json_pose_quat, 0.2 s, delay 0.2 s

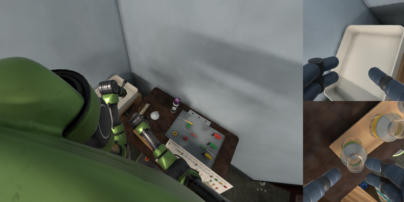R 298 275 172, -6 -3 -100, -73 -68 6, 33, tips 0 -26 145, 12 24 146, -12 24 146. L 398 482 411, 46 63 -63, 14 -75 -65, 40, tips 0 29 145, 12 -28 146, -12 -27 147. Base. Camera 91 36 1043, 45 26 -86, 50 -87 0
{"right": {"position": [0.298, 0.275, 0.172], "rotation": [0.024, 0.915, -0.402, -0.022], "gripper": 0.033, "thumb": [0.000, -0.026, 0.145], "index": [0.012, 0.024, 0.146], "middle": [-0.012, 0.024, 0.146]}, "left": {"position": [0.398, 0.482, 0.411], "rotation": [0.353, -0.902, 0.018, -0.249], "gripper": 0.040, "thumb": [0.000, 0.029, 0.145], "index": [0.012, -0.028, 0.146], "middle": [-0.012, -0.027, 0.147]}, "base": [0.000, 0.000, 0.000]}

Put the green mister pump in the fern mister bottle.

{"right": {"position": [0.339, 0.227, 0.191], "rotation": [0.051, 0.727, -0.670, -0.143], "gripper": 0.026, "thumb": [0.000, -0.023, 0.146], "index": [0.012, 0.022, 0.147], "middle": [-0.012, 0.022, 0.147]}, "left": {"position": [0.399, 0.482, 0.411], "middle": [-0.012, -0.028, 0.146]}}
